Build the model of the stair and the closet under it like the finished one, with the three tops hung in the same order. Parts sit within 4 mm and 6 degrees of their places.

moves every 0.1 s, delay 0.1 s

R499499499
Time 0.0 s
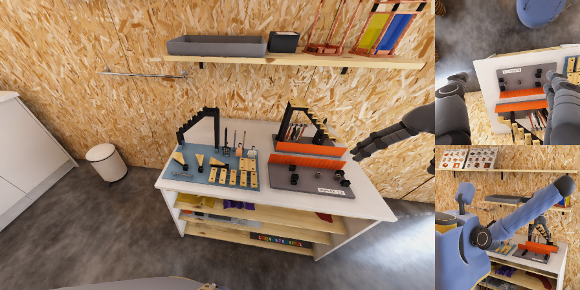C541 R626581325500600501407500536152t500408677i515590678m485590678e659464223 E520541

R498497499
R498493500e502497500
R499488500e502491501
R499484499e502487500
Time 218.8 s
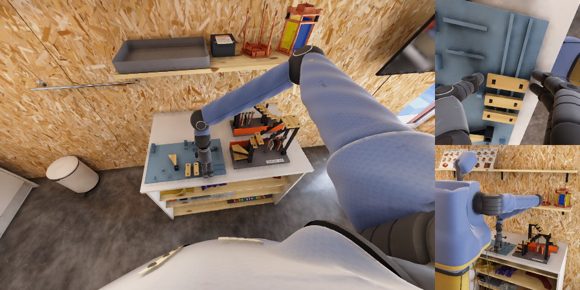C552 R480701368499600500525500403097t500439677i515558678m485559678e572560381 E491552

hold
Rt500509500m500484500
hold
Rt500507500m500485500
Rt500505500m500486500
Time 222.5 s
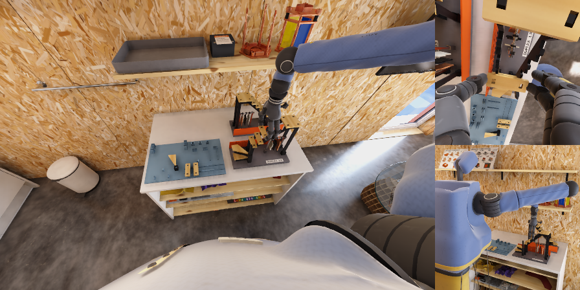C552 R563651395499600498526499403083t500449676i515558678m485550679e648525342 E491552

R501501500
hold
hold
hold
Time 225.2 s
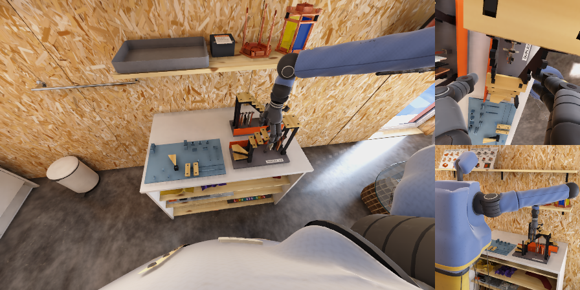C552 R566656395499600498526499403112t500428675i515558678m485567678e649528341 E491552

Rt500509502m500494500
Rt500505501
hold
hold
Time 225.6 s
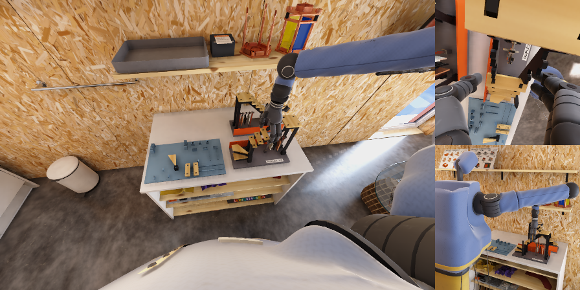C552 R566656395499600498526499403100t500438677i515558678m485561678e649528341 E491552

hold
R498490498t500502500m500498500
R495482497i500498500m500497500
R486483495i500501500m500498500
R476489493t500504500i500497500m500497500e488493510
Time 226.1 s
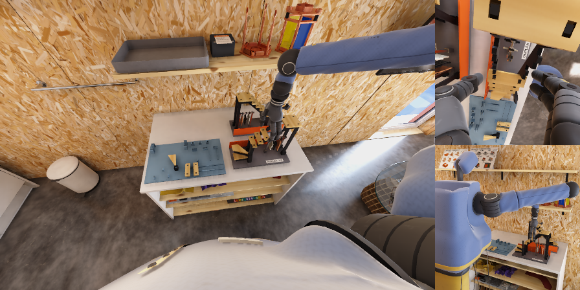C552 R564651394499600499526499403097t500439677i515558678m485559678e649526341 E491552

R464496489t500501500i500501500m500500499e480494517
R454502486t500499500m500501500e473500523
R449507484m500501500e470505526
R448509484t500499500e466505527
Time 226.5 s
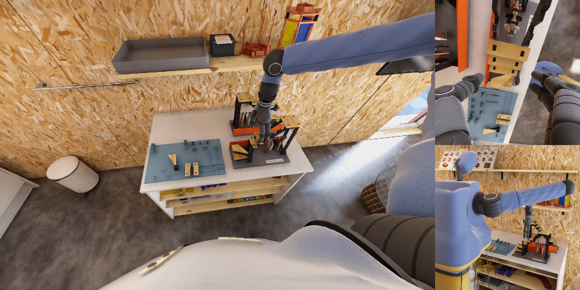C552 R548651390500600499526499403096t500440677i515558678m485559678e640524349 E491552

R450511483500500501500e466507525
R450512484e465509524
R450513484e463511524
R451514484e461511523
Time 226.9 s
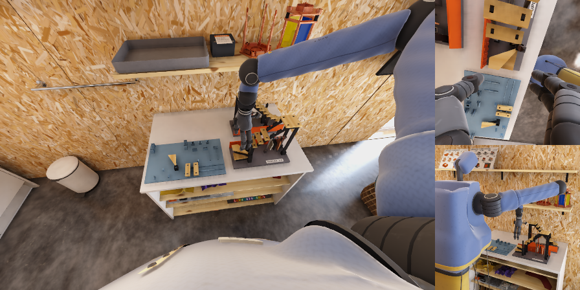C552 R525657383499600499525499403097t500440677i515559678m485559678e623526361 E491552

R451516484e460513522
R451516485501500501500e458516520
R451518484e455517519
R452519484
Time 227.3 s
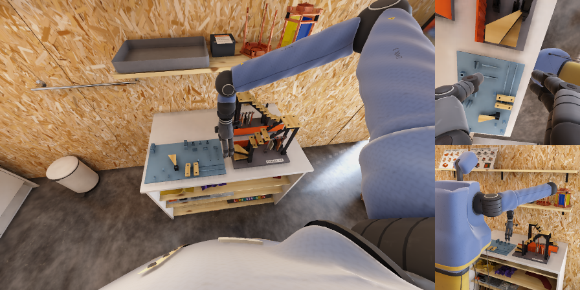C552 R504664377499600499525499403097t500440677i515559678m485559678e603530371 E491552

R452520485
R454522485
R455524486e456521511
R457527486
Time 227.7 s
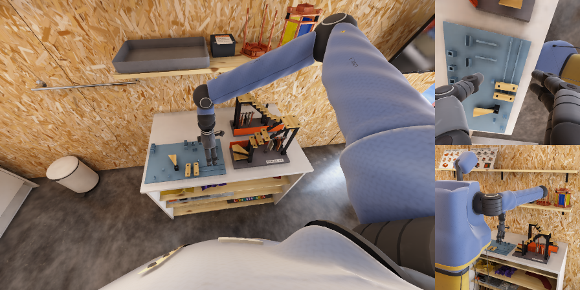C552 R483675371499600499525499403097t500440677i515559678m485559678e582540379 E491552

R461530487501501501500
R467533488
R478527493
R489521496
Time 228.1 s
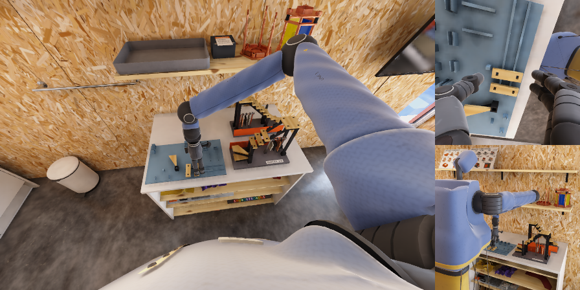C552 R467690366499600499525499403097t500440677i515559678m485559678e564552382 E491552

R496514498
R498507498
R499502499
hold
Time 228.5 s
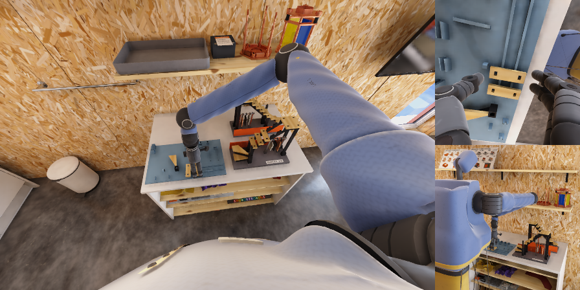C552 R466696366498600499524500403097t500440677i515559678m485559678e560558382 E491552

hold
hold
hold
R500499499
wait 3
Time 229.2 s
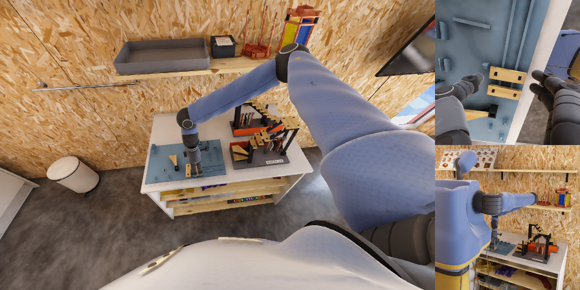C552 R466696366498600499524500403097t500440677i515559678m485559678e560558382 E491552

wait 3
R500506499500499499500
R500512499
R499512499
R499508499501500500500
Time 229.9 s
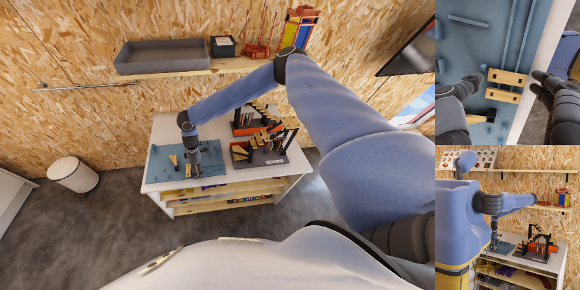C552 R466700366499600499525499403097t500440677i515559678m485559678e559561382 E491552

R500505499
R500503499
hold
hold
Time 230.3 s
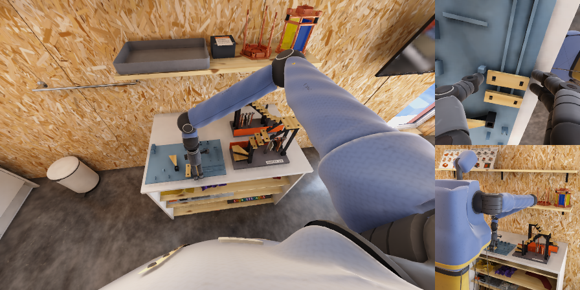C552 R466702366499600500525500403097t500440677i515559678m485559678e559563382 E491552

hold
Rt500508500m500484500
hold
Rm500485500
R499499499t500505500m500486500
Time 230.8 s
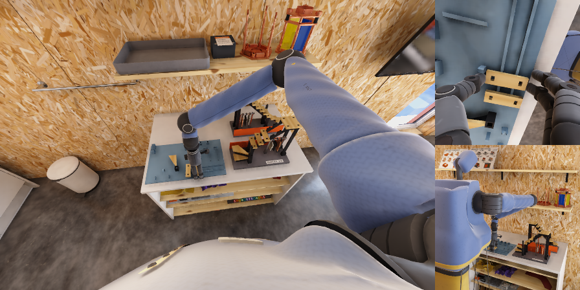C552 R466702366499600500525500403086t500445677i515559678m485549678e559563382 E491552

Rt500509499m500485499
Rt500512499
Rt500515498
Rt500516498
Rt500517498
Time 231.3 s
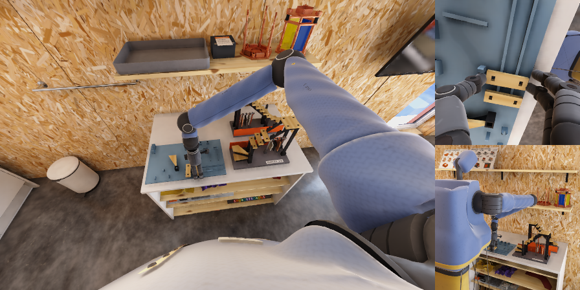C552 R466702366499600500525500403084t500447676i515559678m485549679e559563382 E491552

hold
Rt500516499
Rt500514500
R500498499
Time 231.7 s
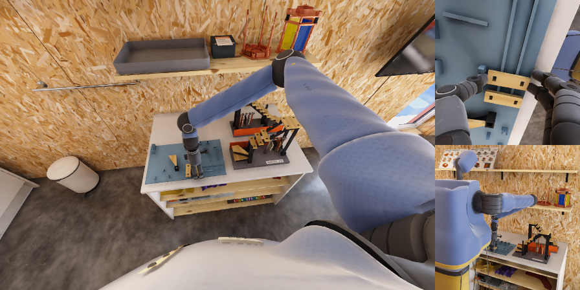C552 R466702366499600500525500403083t500450676i515559678m485552679e559563382 E491552

R502490500
R506481501
R516473504
R527469507e532474499
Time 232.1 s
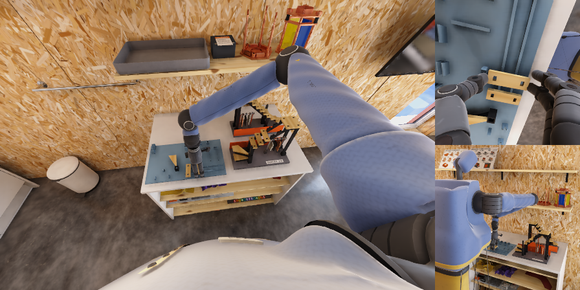C552 R469697366499600500525500403083t500450677i515559678m485552679e561560382 E491552

R536469510
R541470512
R543470512499500499500
R543472512e547478489
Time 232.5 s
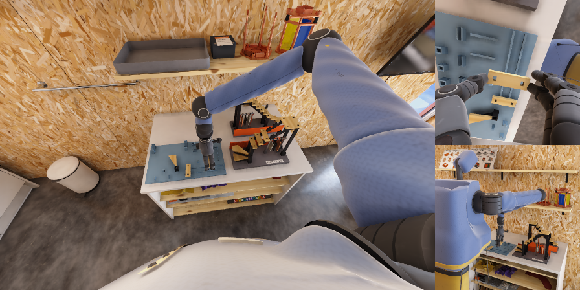C552 R485683371498600500525501403083t500450677i515559678m485552679e578549380 E491552

R543473512e547478487
R543473513e547480485
R543473513e546479483
R545476512499500499500e544482481
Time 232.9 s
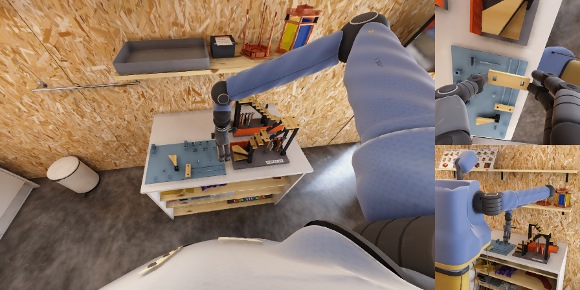C552 R504671377498600500525500403083t500450677i515559678m485552679e599538374 E491552

R545475513e544483479
R545475513e544485477
R545476513e544487475
R545476513e541487474
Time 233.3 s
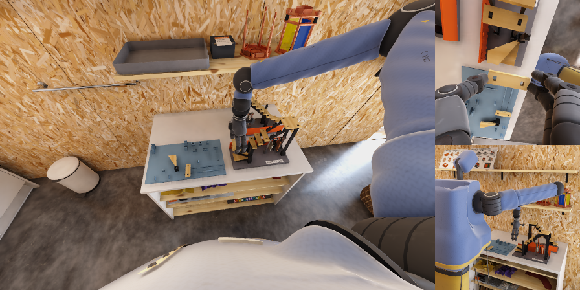C552 R525661383498600499526499403083t500450677i515559678m485552679e619531364 E491552

R545477513e538490474
R545478513e537492473
R546479513499500499500e536492472
R546480513e533496473
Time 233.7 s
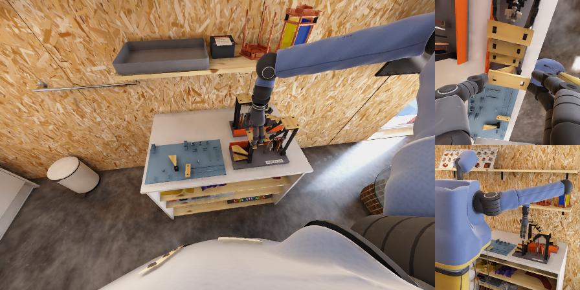C552 R546651389498600499526499403083t500450677i515559678m485552679e636525352 E491552

R545483513e530497474
R542487511e525498477
R532493508e518500483
R522499506
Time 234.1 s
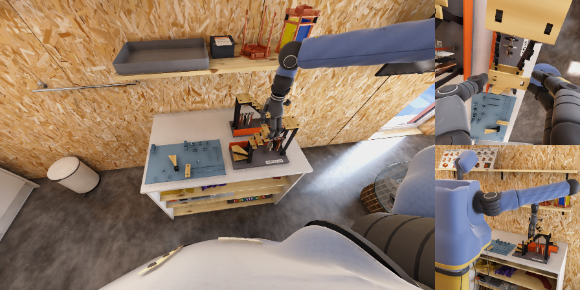C552 R565645394498600498526498403083t500450677i515559678m485552679e649523340 E491552

R512502503
R505502501
R502501499
hold
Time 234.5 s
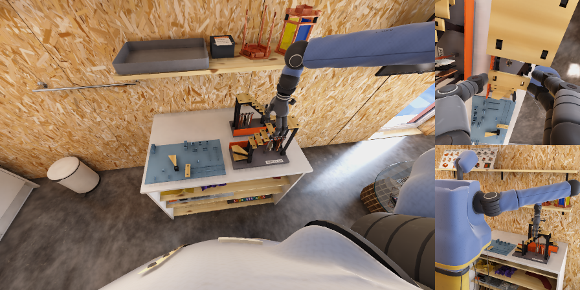C552 R571646396499600498526498403083t500450677i515559678m485552679e652524337 E491552

hold
hold
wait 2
R498499499
R498498499
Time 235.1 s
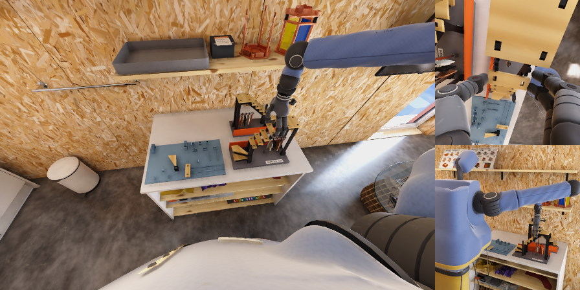C552 R571646396499600498526498403083t500450677i515559678m485552679e652524337 E491552

hold
hold
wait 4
R500500499
R502501499500499500500
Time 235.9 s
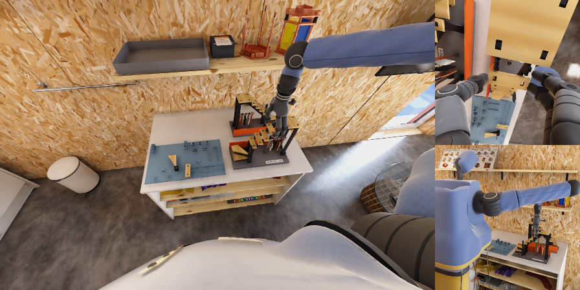C552 R571646396499600498526498403083t500450677i515559678m485552679e652524337 E491552

R503502498
R502502498
R500503498
R498504499
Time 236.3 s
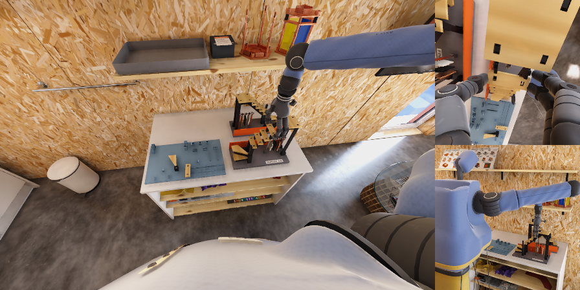C552 R572648396499600498527498404083t500450677i515559678m485552679e653525337 E491552

R498504499
R499503499
hold
hold
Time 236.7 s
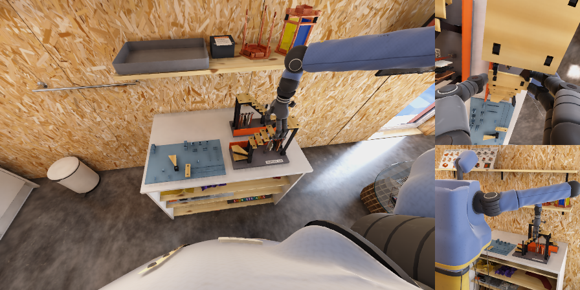C552 R572650396499600498527498404083t500450677i515559678m485552679e653526337 E491552

hold
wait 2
Rt500482500m500512500
Rt500478498m500517499
Rt500479498m500517499
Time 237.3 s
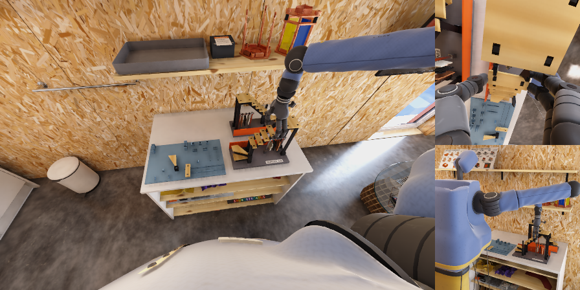C552 R572650396499600498526498404085t500448677i515559678m485552679e653526337 E491552

Rt500493499m500507499
Rt500504500m500497499
Rt500508501m500494500
Rt500507501m500495500
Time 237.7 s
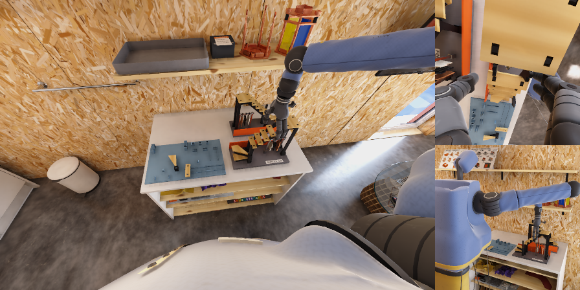C552 R572650396499600498526498404109t500431676i515559678m485566678e653526337 E491552

hold
Rt500502500
Rm500499500
hold
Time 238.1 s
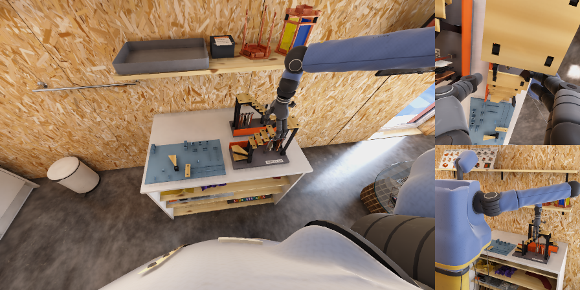C552 R572650396499600498526498404099t500438677i515559678m485561678e653526337 E491552

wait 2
R497491498
R495483498t500503500i500498500m500497500
R488484496t500501500i500501500m500498500
R478489493t500503500i500498500m500498500e491493508
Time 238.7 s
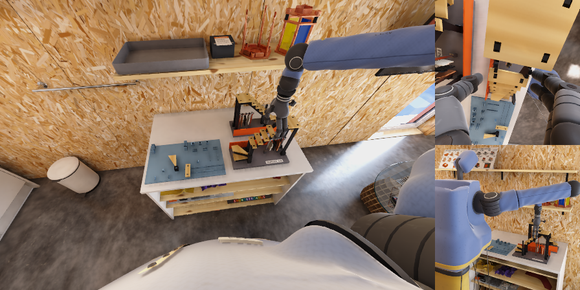C552 R571647396499600498526498404098t500439677i515558678m485560678e653525337 E491552

R465496490t500499500i500501500e483495516
R455502487t500499500e477498522
R451507486t500499500e473501525
R451509486e470504526
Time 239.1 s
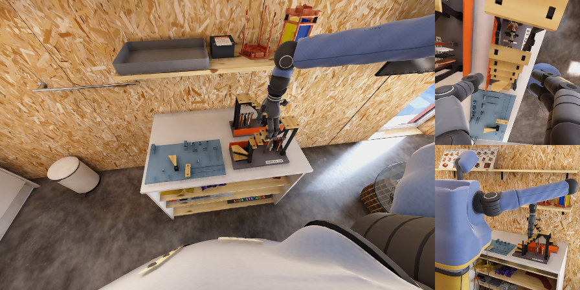C552 R557646392499600498526498404096t500440677i515558678m485559678e645522344 E491552

R451511484e469506526
R452511485501500501500e469507524
R451512485e467508524
R451513485e464509524
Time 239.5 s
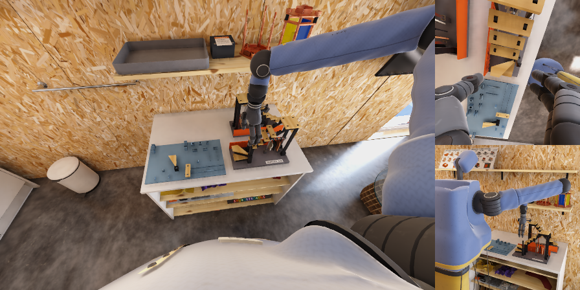C552 R536651386500600499526499404097t500439677i515559678m485559678e630524356 E491552

R451515485e461512524
R451515486e460513523
R453515486e462513520
R453516486501501501500e458515519
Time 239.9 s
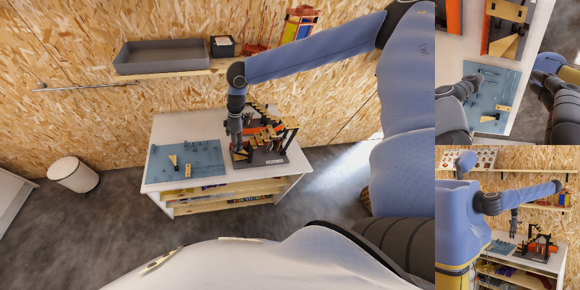C552 R514658380499600499526499404097t500439677i515559678m485559678e611527368 E491552

R454517485e459517517
R453517486e457517516
R453519486e455519514
R454518486e456519512
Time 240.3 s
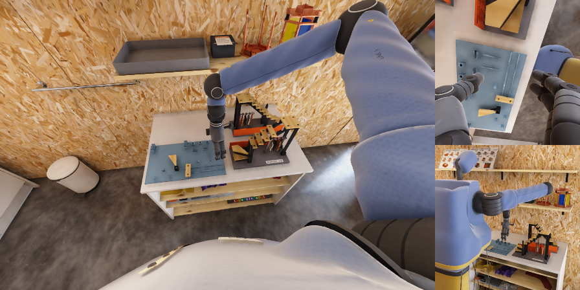C552 R494666375499600499525499403097t500439677i515559678m485559678e591534376 E491552

R455521486e455522510
R455522487501500501500e456522508
R457525487e459524506
R459527487
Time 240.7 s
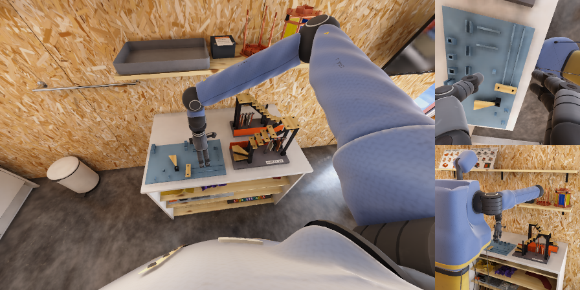C552 R474676369499600499525500403097t500439677i515559678m485559678e570542381 E491552

R464529489
R470530491
R480526493
R490519496
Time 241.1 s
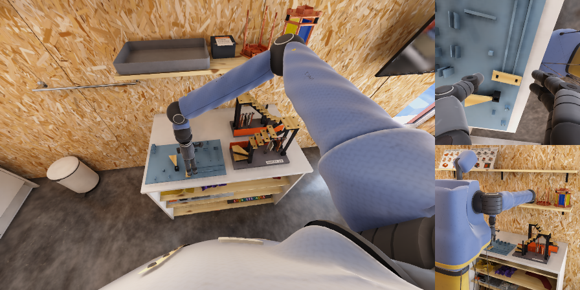C552 R458689365499600499525500403097t500439677i515559678m485559678e552554382 E491552

R496512498501500501500
R498507498
hold
hold
